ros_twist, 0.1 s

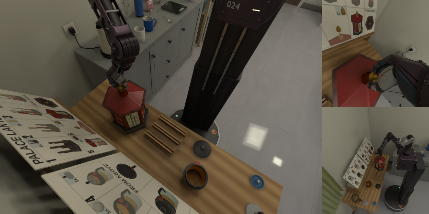R 364 -322 260, 0 21 -98, 3 -98 -21, 22, tips 12 19 104, 20 54 105, 5 54 106, -8 36 47, -18 35 43. Base. Camera 647 -4 732, -48 -24 -84, -45 89 1

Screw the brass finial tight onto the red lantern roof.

twist: {linear: {x: 0.000, y: 0.000, z: 0.000}, angular: {x: 0.00, y: 0.00, z: 0.00}}
gripper: {position: 0.007}
thumb: {thumb_x: 0.000, thumb_y: 0.000, thumb_z: 0.000}
index: {index_x: 0.000, index_y: 0.000, index_z: 0.000}
middle: {middle_x: 0.000, middle_y: 0.000, middle_z: 0.000}
ring: {ring_x: 0.000, ring_y: 0.000, ring_z: 0.000}
little: {little_x: 0.000, little_y: 0.000, little_z: 0.000}
cmd_vel: {linear: {x: 0.000, y: 0.000}, angular: {z: 0.00}}
